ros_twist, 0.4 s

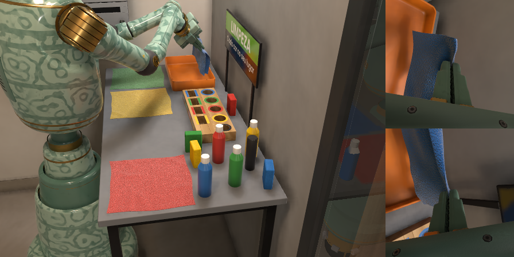R 648 46 198, 69 0 -72, 69 -31 66, 2. L 722 194 192, 70 14 -70, 70 -32 64, 2. Base. Camera -257 -1273 763, 47 71 -52, 84 -55 0

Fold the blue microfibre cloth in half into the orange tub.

right_twist: {linear: {x: 0.001, y: 0.000, z: 0.000}, angular: {x: 0.00, y: 0.00, z: 0.00}}
right_gripper: {position: 0.002}
left_twist: {linear: {x: 0.000, y: 0.000, z: 0.000}, angular: {x: 0.00, y: 0.00, z: 0.00}}
left_gripper: {position: 0.000}
cmd_vel: {linear: {x: 0.037, y: 0.013}, angular: {z: 0.049}}
